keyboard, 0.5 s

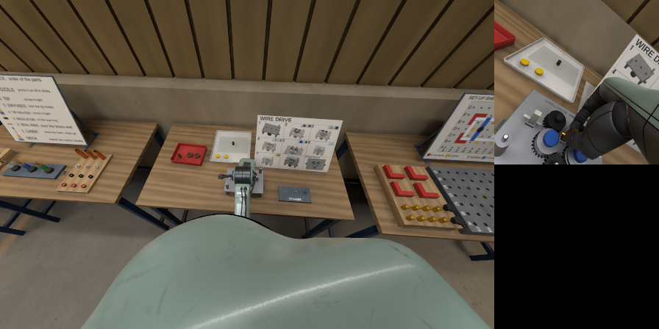R -15 764 443, 0 100 3, 15 -3 99, 0, tips 20 45 148, 22 67 150, 8 54 76, -13 52 67. Base. Head -26 56. Camera 888, 0 83 56, 100 0 0

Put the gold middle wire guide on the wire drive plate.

> d1 f7
